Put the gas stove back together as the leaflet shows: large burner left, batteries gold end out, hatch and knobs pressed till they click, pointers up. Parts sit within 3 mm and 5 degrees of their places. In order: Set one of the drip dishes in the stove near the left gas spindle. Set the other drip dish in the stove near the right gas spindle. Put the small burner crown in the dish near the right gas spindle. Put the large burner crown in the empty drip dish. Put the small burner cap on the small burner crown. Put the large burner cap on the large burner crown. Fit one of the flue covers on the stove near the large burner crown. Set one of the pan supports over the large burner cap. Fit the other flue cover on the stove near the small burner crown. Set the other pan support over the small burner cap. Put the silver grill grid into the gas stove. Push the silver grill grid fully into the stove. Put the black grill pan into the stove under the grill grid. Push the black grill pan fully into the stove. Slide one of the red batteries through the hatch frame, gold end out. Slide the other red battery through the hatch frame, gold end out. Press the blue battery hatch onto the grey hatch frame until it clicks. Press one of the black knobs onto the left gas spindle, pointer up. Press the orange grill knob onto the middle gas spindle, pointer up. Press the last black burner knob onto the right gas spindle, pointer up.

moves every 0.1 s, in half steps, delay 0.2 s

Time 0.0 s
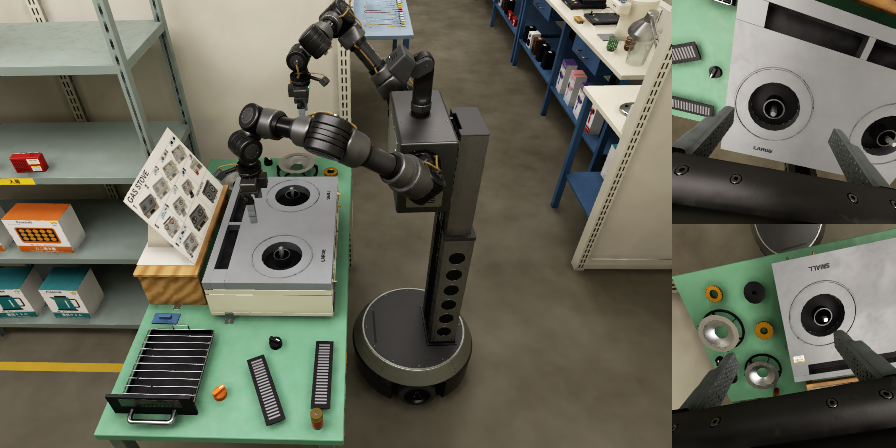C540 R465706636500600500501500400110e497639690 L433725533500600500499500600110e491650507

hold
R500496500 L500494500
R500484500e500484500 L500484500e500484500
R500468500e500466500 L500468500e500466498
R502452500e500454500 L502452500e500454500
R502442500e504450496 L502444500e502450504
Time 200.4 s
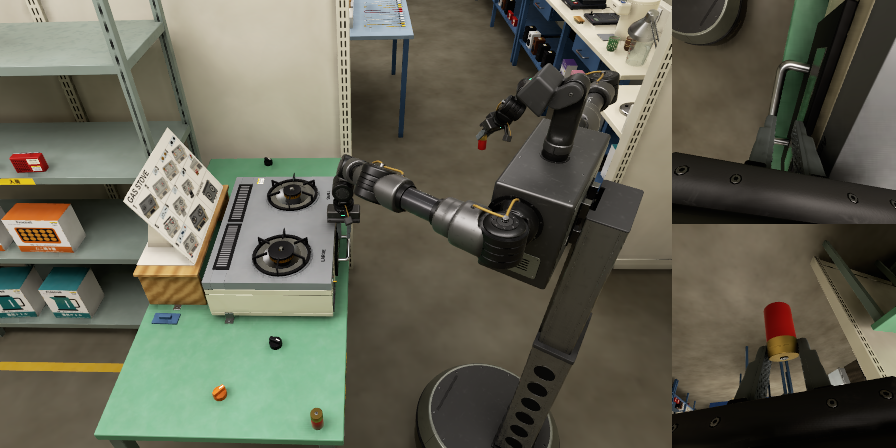C540 R640759684472583548412497453032e716684632 L498788568499600500400499505020e521692516

hold
L521486498501500502500
L543472495501498502539
L556458483503490501500
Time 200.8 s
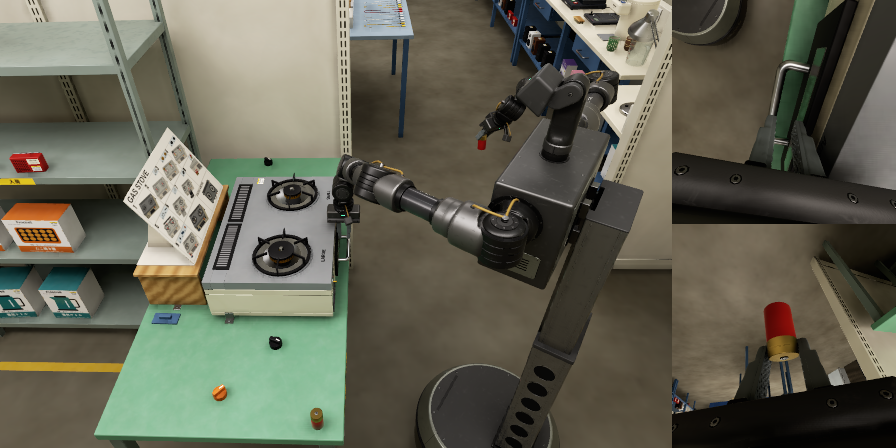C540 R640759684472583548412497453032e716684632 L498788568499600500400499505019e521692516

L556454464504480499500
L544454436508466497500
L528460410511454495500
L513470392513448494500
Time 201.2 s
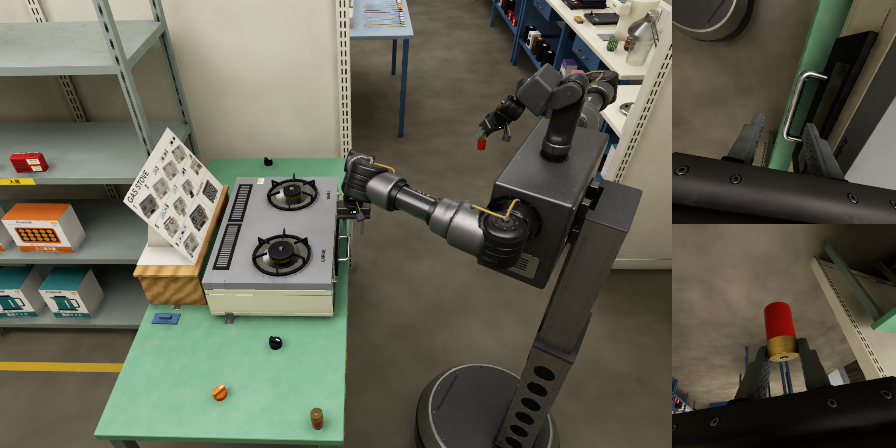C540 R640759684472583548412497453032e716684632 L508781565498600502400498498053e513685508

L504478386513446494500
L499488382512444492500
Re501500502 L496492384512446489500e460506363
L493498386511446488500
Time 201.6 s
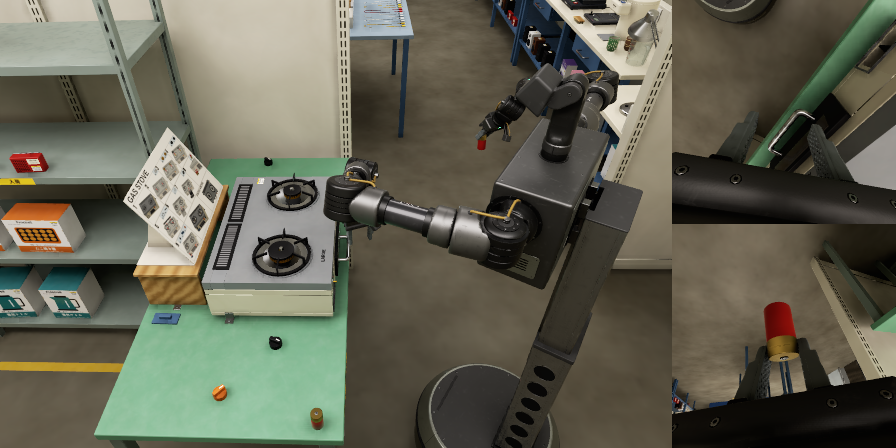C540 R640759684472583548412497453032e716684632 L511774546499599510407502465058e499682484

L490500386510446486500
L487504385511446485500
L484506388511446485500
L482508389511446485500
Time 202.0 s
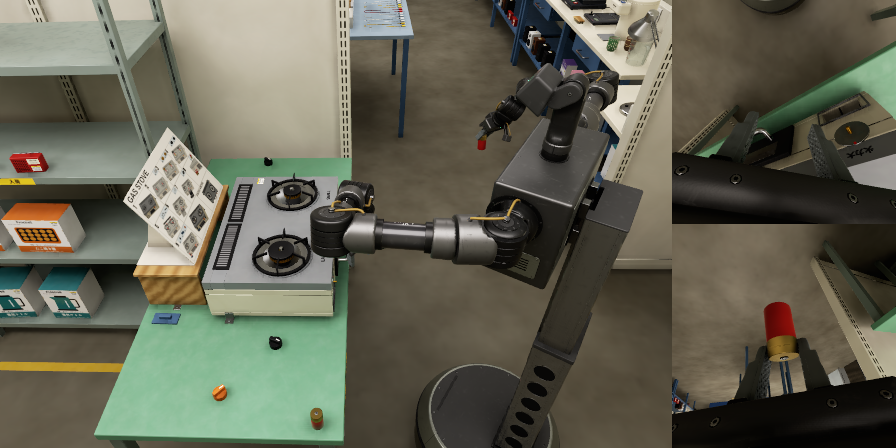C540 R640759684472583548412497453032e716684632 L510773523501598518427513432058e492684455

L482510389512446482500
L480512390512446482500e544510351
L479512391511446480500
L478512389511446478500
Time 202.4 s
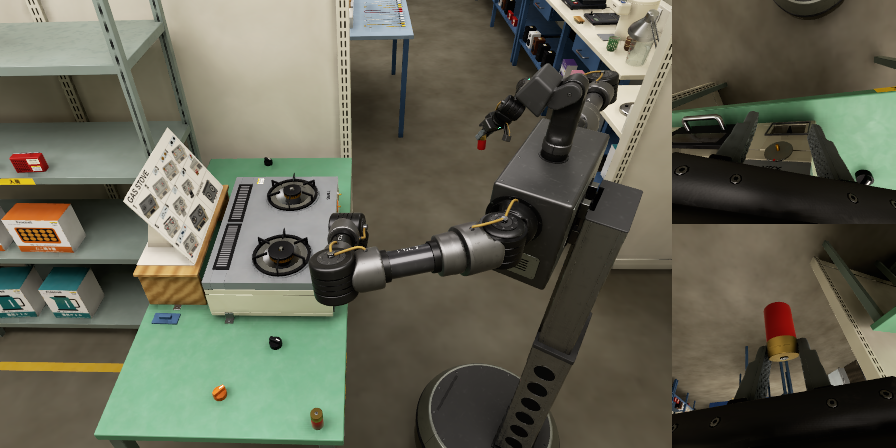C540 R640759684472583548412497453032e716684632 L506774500502596527460526412058e495689424

L476514390511444478500
L475516389513444477500
L474516392512446475500
L473516390512446475500
